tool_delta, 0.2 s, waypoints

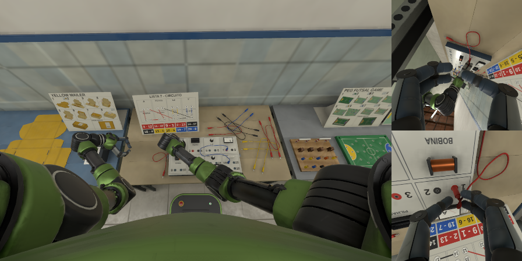R -130 928 357, -24 95 20, -97 -22 -10, 14, tips 0 -16 145, 12 15 146, -12 15 146. L -377 821 308, 73 65 -20, 1 28 96, 15, tips 0 17 130, 12 -15 131, -12 -16 131. Base. Head 0 62. Camera 1004, 0 88 47, 100 0 0

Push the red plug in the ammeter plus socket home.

R500501498500500500508t500496500i500503500m500503500 L500500500t500500500i500500500m500499500 B500500500
